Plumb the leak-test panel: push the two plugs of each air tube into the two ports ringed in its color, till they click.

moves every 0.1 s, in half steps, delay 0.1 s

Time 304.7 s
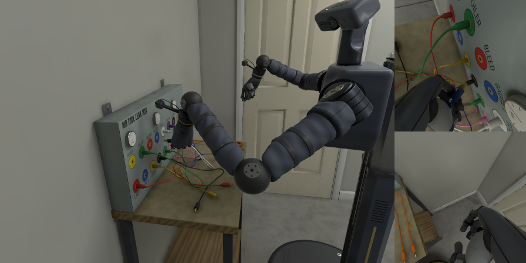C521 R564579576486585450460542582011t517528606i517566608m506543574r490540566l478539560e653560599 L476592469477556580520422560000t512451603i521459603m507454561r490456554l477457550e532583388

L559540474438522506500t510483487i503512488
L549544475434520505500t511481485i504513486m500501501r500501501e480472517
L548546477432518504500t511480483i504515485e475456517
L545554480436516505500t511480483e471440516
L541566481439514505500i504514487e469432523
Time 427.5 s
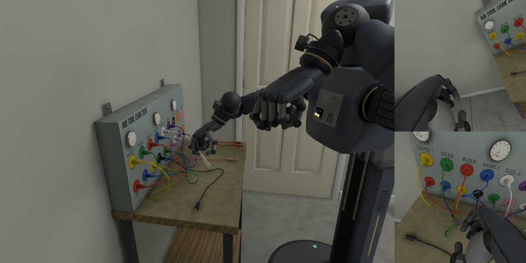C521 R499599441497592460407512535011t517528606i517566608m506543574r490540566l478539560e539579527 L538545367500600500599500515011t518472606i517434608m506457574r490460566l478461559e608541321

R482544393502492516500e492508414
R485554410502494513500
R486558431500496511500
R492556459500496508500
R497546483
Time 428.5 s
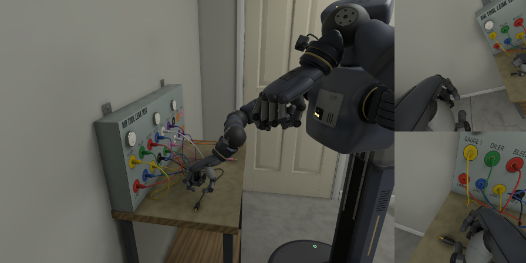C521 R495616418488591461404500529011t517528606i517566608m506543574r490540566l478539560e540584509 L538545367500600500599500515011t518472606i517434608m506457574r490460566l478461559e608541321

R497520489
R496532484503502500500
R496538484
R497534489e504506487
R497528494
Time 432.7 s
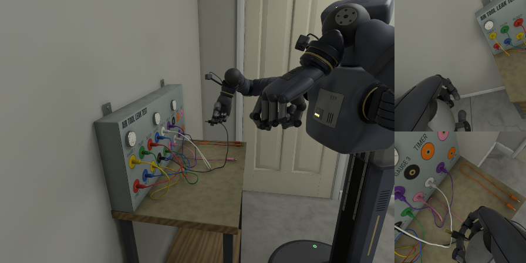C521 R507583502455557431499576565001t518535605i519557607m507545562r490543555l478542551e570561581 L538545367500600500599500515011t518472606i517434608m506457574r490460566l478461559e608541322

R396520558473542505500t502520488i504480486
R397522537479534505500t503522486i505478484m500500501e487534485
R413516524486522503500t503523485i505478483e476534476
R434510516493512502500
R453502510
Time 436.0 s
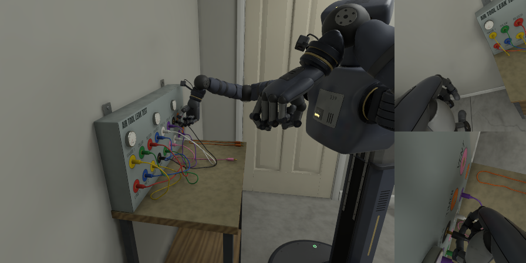C521 R473588515438546437515586548001t517535605i519557607m507546562r490543556l478542551e562568573 L538545367500600500599500515011t518472606i517434608m506457574r490460566l478461559e608541322

Rt503517490i504483488
Rt503520488i504480486
Rt504522486i505478484
Rt505525483i506476481
R494496506500502503500
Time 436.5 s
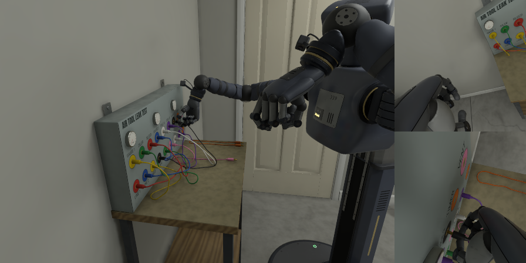C521 R473588515438546437515586548001t517535605i519557607m507546562r490543556l478542551e562568573 L538545367500600500599500515011t518472606i517434608m506457574r490460566l478461559e608541322

R494494509500506503500
R493494510501518501500
R489492506503526500500e484538471
R484492504503530500500e472582437
R482494507501528499500e472588423
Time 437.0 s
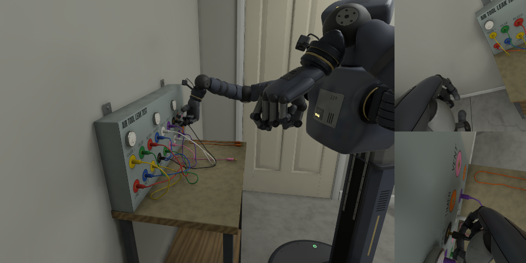C521 R472587515430547446521586547001t517536605i518557608m507546562r490543556l478542551e559576567 L539545367500600500599500515011t518472606i517434608m506457574r490460566l478461559e609541321

R480494512500518500500e480548447
R478492512500506500500e487512476
R475492512500500500500t506526482i506473480
R472492512499500501500
R470494513499500501500
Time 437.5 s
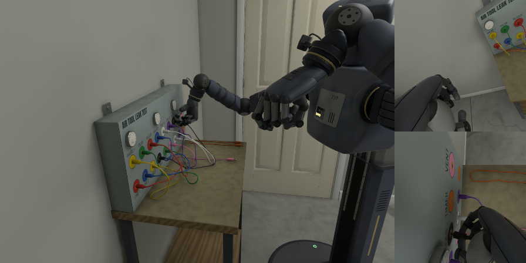C521 R470587516427549452527585545000t513538604i518559608m507546562r490543556l478542551e556583560 L539545367499600500599500515011t518472606i517434608m506457574r490460566l478461559e609541321

R472496512
R475496509
R475496509
hold
hold
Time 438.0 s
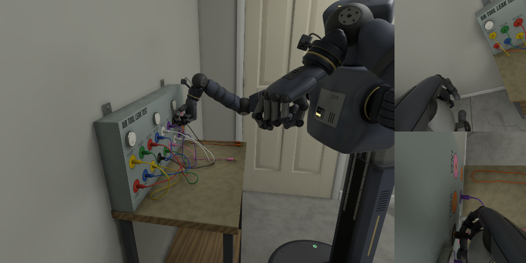C521 R469586517427548452527585544000t512539604i518560608m507546562r490543556l478542551e556582559 L539544367499600500599501515011t518472606i517434608m506457574r490460566l478461559e609541321

hold
hold
R487496504t509520486i506473481m500499501r500500501l500500501
R494498503500500500500t507509495i503485491m500499505r500499504l500500503
R499498501t506495501i500500498m500497508r500498509l500499505
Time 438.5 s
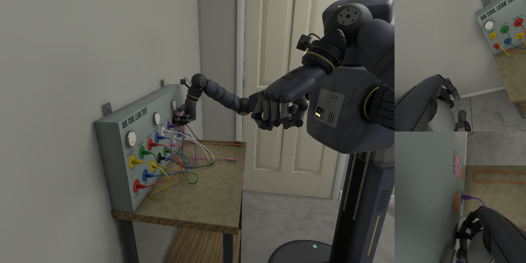C521 R468587517427548452527585544000t512539604i518560608m507545563r490543556l478542551e556582559 L539545367500600500599500515011t518472606i517434608m506457574r490460566l478461559e609541321

R503498500t505490503i499506500m500499507r500498505l501498505
R511492506t505490503i499507500m500500506r500499504
R526490511500496500500t502492502i499506500m500501505r500500504l501499502
R547488521503488497500t501498500i500502500m500500504r500500503l500500502
R571486527506478497500t500500499r500500502
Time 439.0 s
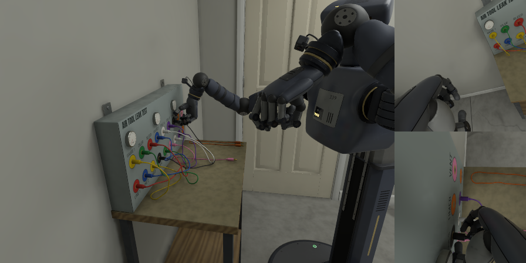C521 R472585518428549450526585545013t518527607i517567608m507544573r490541565l478540557e559582563 L538545367500600500599500515011t518472606i517434608m506457574r490460566l478461559e609541321

R597490530511464497500i500499500l500500502
R613498527517450494500i500499500e579474577
R616506521521438495500
R612512517521432498500l501499501
R596516513521430501500
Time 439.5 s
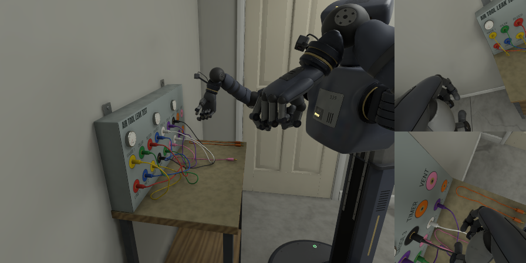C521 R501585525455559433505577564012t518528606i517566608m507543574r490540566l478540559e581575583 L538545367500600500599500515011t518472606i517434608m506457574r490460566l478461559e609541321

R581518512523430503500
R565518513521432507500e560466528
R554516513520432508500e550500515
R547516512517432511500
R541516512517432514500
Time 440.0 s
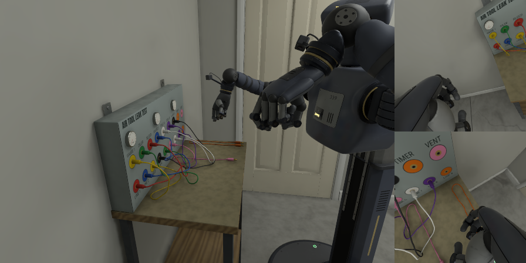C521 R522590529497572430457562566012t518528606i517566608m507543574r490540566l479539560e597571589 L538545367500600500599500515011t518472606i517434608m506457574r490460566l478461559e608541321

R534516514514432517500
R530516512513430518500
R526516511509430520500
R521516512507432521500
R519518512505432521500
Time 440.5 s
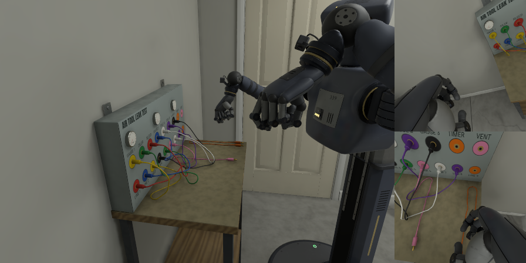C521 R532595533524581446415545529012t518528606i517566608m507543574r490540566l479539560e605583586 L538545367500600500599500515011t518472606i517434608m506457574r490460566l478461559e608541322

R517516511502432521500
R516516513497432523500
R513518513495432523500
R514522511492432520500
R514522511490432519500
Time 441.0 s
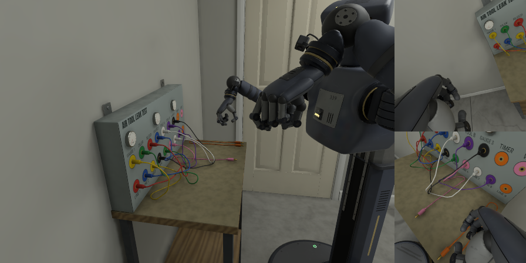C521 R536600537536586465408525470012t518528606i517566608m507543574r490540566l479539560e609589583 L538545367500600500599500515011t518472606i517434608m506457574r490460566l478461559e608541322

R516526513488432519500
R514530511485432516500
R514538511485432513500
R511546511485438510500e485480510
R509550508487456507500e492480511
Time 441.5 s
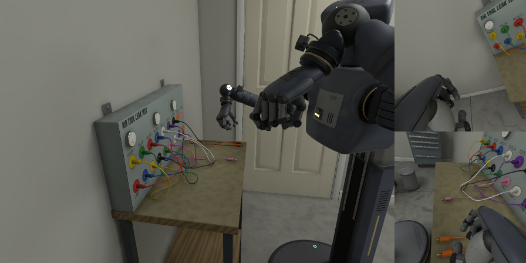C521 R541609540541588477443506418012t518528606i517566608m507543574r490540566l479539560e606590582 L538545367500600500599500515011t518472606i517434608m506457574r490460566l478461559e608541321

R506544506493474504500
R504526501
hold
hold
R500500500
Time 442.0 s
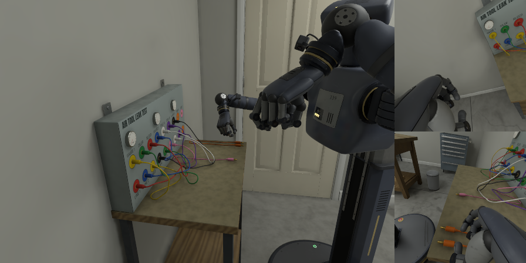C521 R542616541543588480458500409012t518528606i517566608m507543574r490540566l479539560e605590582 L538545367500600500599500515011t518472606i517434608m506457574r490460566l478461559e608541322

hold
hold
hold
R499500501
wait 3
R504508499503498506500
R508518497504498513500
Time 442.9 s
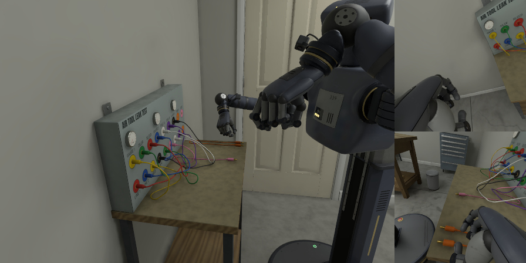C521 R542616541542588480458500409012t518528606i517566608m507543574r490540566l479539560e606590582 L538545367500600500599500515011t518472606i517434608m506457574r490460566l478461559e608541322

R510528496506498517500
R510536496509500517500
R508534497507500513500
R506526497503498508500
R501520499
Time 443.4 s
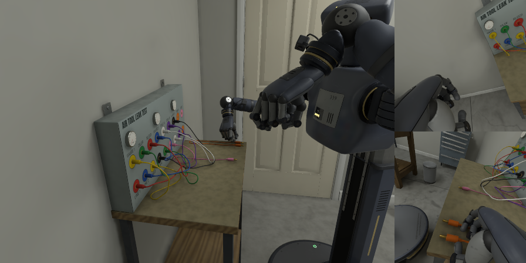C521 R544625541531594486459500409012t518528606i517566608m507543574r490540566l479539560e613594580 L538545367500600500599500515011t518472606i517434608m506457574r490460566l478461559e608541322

R500514500
R507506498
R514502497500500497500
R511506497494500486500
R504508499490500476500
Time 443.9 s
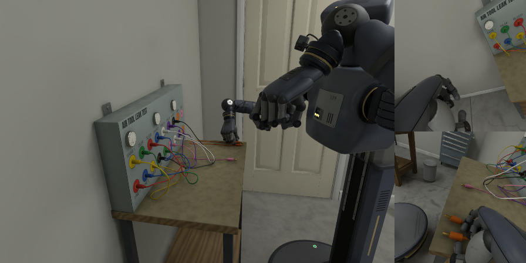C521 R546627540532594486459500409012t518528606i517566608m507543574r490540566l479539560e613595579 L538545367500600500599500515011t518472606i517434608m506457574r490460566l478461559e608541322

R500506500493500482500
R499504501
hold
Rt499501500
Rt499504500i500496500
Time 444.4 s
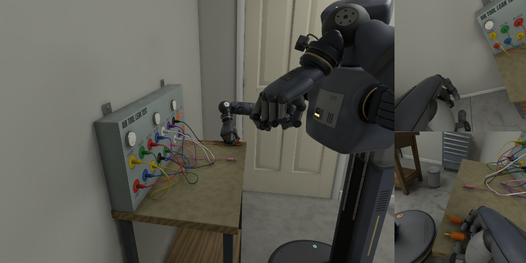C521 R546628540541589481459500409011t518528606i518566607m507543574r490540566l479539560e611594580 L538545367500600500599500515011t518472606i517434608m506457574r490460566l478461559e608541322

Ri500495500
Rt500504500
Ri501495500
Rt500502500i501495500
Rt500502500i501495500
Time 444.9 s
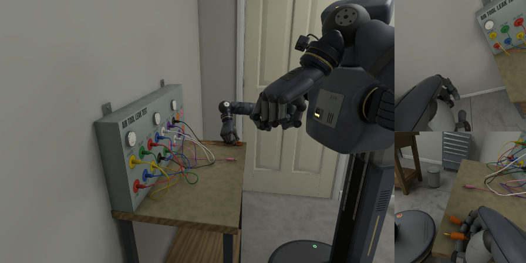C521 R546628540541589481459500409005t518533606i518562608m507543574r490540566l479539560e611594580 L538545367500600500599500515011t518472606i517434608m506457574r490460566l478461559e608541321

Rt500502500i500495500
Rt500503499i500495498l500500499
Rt502513493i503486491m500500497r500500498l500500498
Rt503522486i505478484r500500497l501500497
R501502501t503524484i505477483m500500497
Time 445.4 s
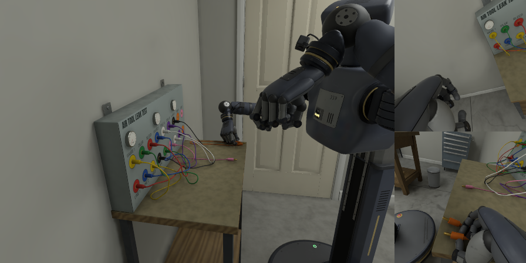C521 R546628540541589481459500409001t518535606i518558607m507543573r490540565l479539559e611594580 L538545367500600500599500515011t518472606i517434608m506457574r490460566l478461559e608541322

R501488501t503524484m500500497r500500497l501501497
R501472501m500500497r500500497
R496450501501508499500i505477483m500500497l500500498
R490432502504518499500t503524483m500500497r500500497l500500498
R480420503508536494500
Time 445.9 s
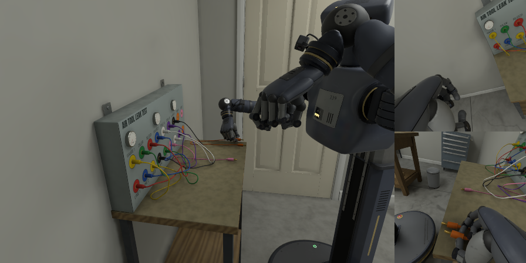C521 R545620540541589480455501411000t518536606i519558607m507543568r490540561l479539555e610591582 L538545367500600500599500515011t518472606i517434608m506457574r490460566l478461559e608541322

R470416505510554490500m500500497r500501497l500501498
R465430508511562489500
R465450508510564487500m500500497r500501498l500501498
R466468506508566486500
R468478505507566484500
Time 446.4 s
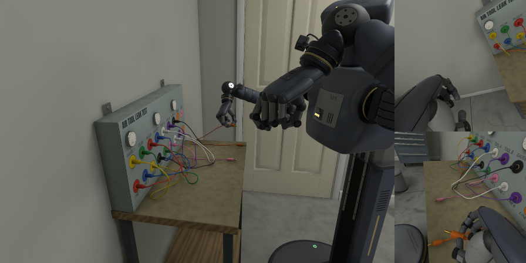C521 R537602541536588469417515446000t519536606i519558607m507543564r490541557l478541552e610586585 L538545367500600500599500515011t518472606i517434608m506457574r490460566l478461559e608541322

R468484505505566483500m500501499r500501499l500501499
R468490505504566482500
R469494503501564482500
R469496503500564483500
R469498503497566483500
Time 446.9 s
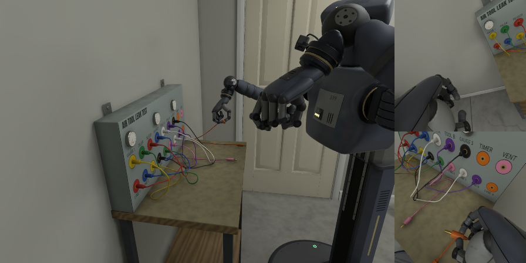C521 R527598542526584453405531504000t519536606i519558607m507544563r490542556l478542551e608581587 L538545367500600500599500515011t518472606i517434608m506457574r490460566l478461559e608541322

R469500503494566483500
R468504505493566485500
R468506505491566486500
R468508505489566486500e485476507
R466508503486566489500e480474506
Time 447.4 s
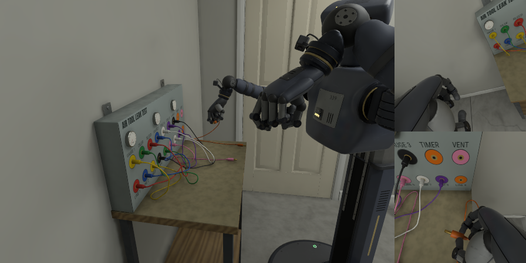C521 R518599542504578438430546554000t519536606i519558607m507544563r490542556l478542551e604575589 L538545367500600500599500515011t518472606i517434608m506457574r490460566l478461559e608541321

R466512503487566490500
R465518505486566492500
R463522506483566495500
R460526506483566495500
R455530506482566496500
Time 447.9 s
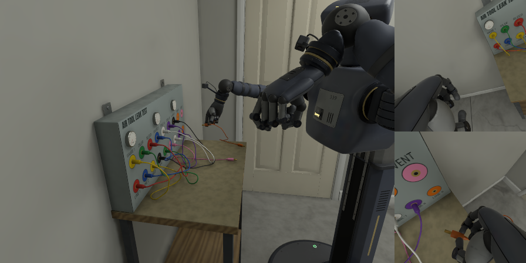C521 R506603543469570436476560576000t519536606i519558607m507544563r490542556l478542551e598572589 L538545367500600500599500515011t518472606i517434608m506457574r490460566l478461559e608541321

R448530508483564500500
R439528511486554500500
R435522512487542502500
R445512511493526502500
R463504509499512501500
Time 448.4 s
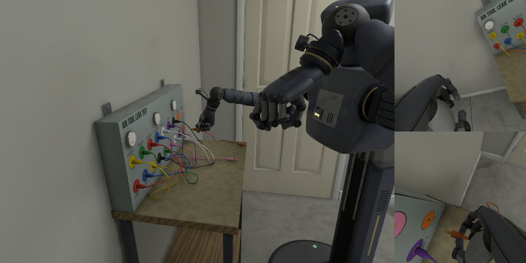C521 R490610547441562449514570570000t519536606i519558607m507544563r490542556l478542551e586583581 L538545367500600500599500515011t518472606i517434608m506457574r490460566l478461559e608541321

R483500506
hold
hold
hold
hold
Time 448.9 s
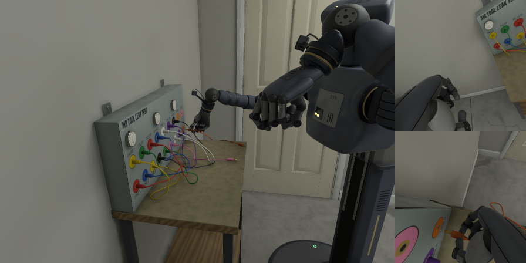C521 R486611548439562451515571569000t519536606i519558607m507544563r490542556l478542551e584584580 L538545367500600500599500515011t518472606i517434608m506457574r490460566l478461559e608541321

hold
hold
hold
R496498501499502496500t503525482i506475481m500501500r499501499
R493498504497502492500t503526481i506474480
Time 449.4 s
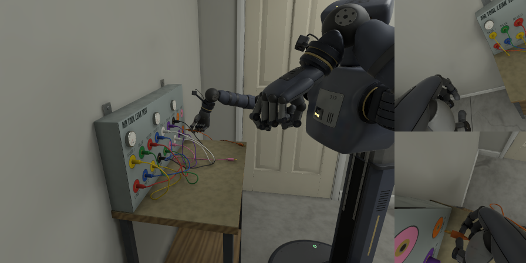C521 R486611548439562451516570569000t519536606i518558607m507544563r490542556l478542551e583584579 L538545367500600500599500515011t518472606i517434608m506457574r490460566l478461559e608541321

R492498503
R490500502
R493500502
R496500501
hold
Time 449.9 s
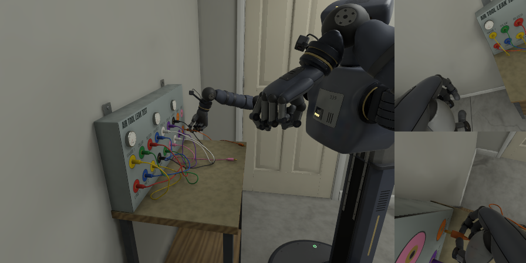C521 R484610548441563450519571568000t518536606i518558608m507545563r490543556l478542551e581584578 L538545367500600500599500515011t518472606i517434608m506457574r490460566l478461559e608541321

hold
hold
R494498500499500499500
R492498500499502496500
R493500502
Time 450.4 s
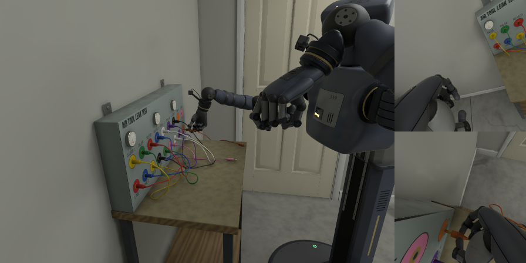C521 R483610548441564450520571568000t518536606i518558608m507545563r490543556l478542551e579584577 L538545367500600500599500515011t518472606i517434608m506457574r490460566l478461559e608541321

R496500501
R493500502
R492500503
R493500502
R493500502
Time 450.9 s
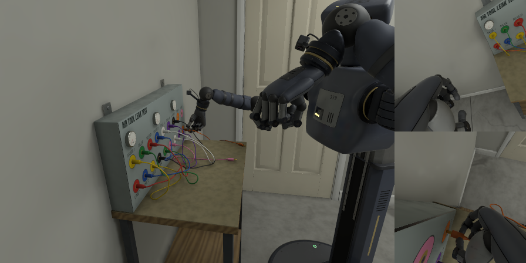C521 R481610549442564450521571568000t518536606i518558608m507545563r490543556l478542551e578585576 L539545367500600500599500515011t518472606i517434608m506457574r490460566l478461559e608541321

hold
hold
hold
R493496504500502503500
R492496506501506504500
R492496506503516506500
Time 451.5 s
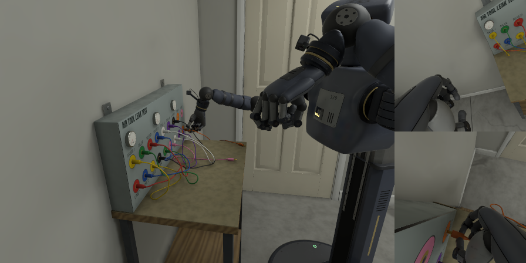C521 R481610549440564451521571568000t517537606i518558608m507545563r490543556l478542551e578585576 L539545367500600500599500515011t518472606i517434608m506457574r490460566l478461559e608541321

R489494503504526507500
R484494504504530507500
R480494506504526507500
R479496505501516504500t506526480i507473479
R477494506500504500500
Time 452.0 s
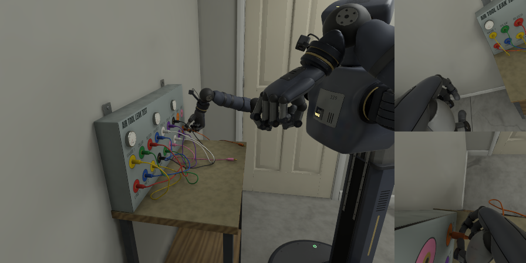C521 R479610550429562467531570564000t515537606i518559608m507545563r490543556l478542551e576587573 L539545367500600500599500515011t518472606i517434608m506457574r490460566l478461559e608541321

R475494509
R473494507499498499500
R475496509
R475498509
R475498509t507524482i507471478
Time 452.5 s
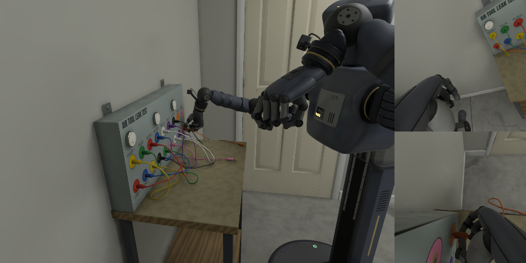C521 R478609550431564466533569564000t514538604i518560608m507545563r490543555l478542551e573587572 L539544367499600500599501515011t518472606i517434608m506457574r490460566l478461559e608541322

R473498510
R473498507500500503500
R476498507
hold
hold
R480498506
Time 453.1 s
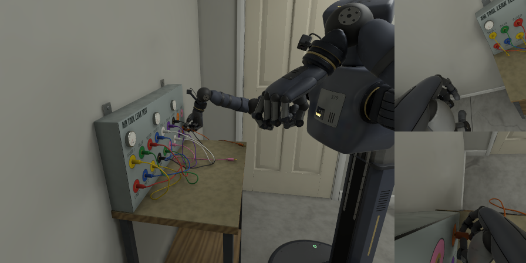C521 R477609550430564466533570564000t512539603i518561608m507545563r490543556l478542551e573587572 L539544367499600500599501515011t518472606i517434608m506457574r490460566l478461559e608541321

hold
R477496506
R475496506
R473498507
R472498509t509523484
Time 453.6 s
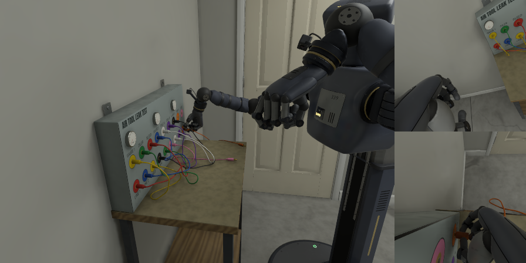C521 R477609550431564466533570564000t511539603i518561608m507545563r490543556l478542551e573587572 L539544367499600500599501515011t518472606i517434608m506457574r490460566l478461559e608541321

hold
hold
hold
hold
R487498504t509520487i506472481m500499501r500500501l500500501
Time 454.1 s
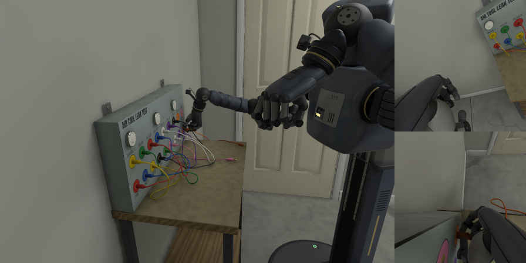C521 R476609550430563466532570564000t511540603i518561608m507545563r490543556l478542551e572587571 L539545367499600500599501515011t518472606i517434608m506457574r490460566l478461559e608541321

R493498502500500500500t508509497i504483491m500499505r500499504
R497498500t506495503i500499498m500499506r500498508l501498504
R501498499t505490503i499505499m500499508r500498505l501497507
R507490501t505489502i500506499m499499507r500499504l501498506
R520482505500498500500i499505499r500500504
